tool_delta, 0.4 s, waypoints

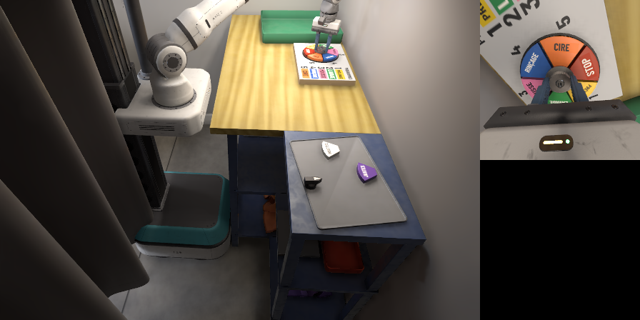R 368 596 1286, 0 100 0, -91 0 42, 38. Base. Camera 1517, 0 72 70, 100 0 0

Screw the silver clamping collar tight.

R499500499500500531495
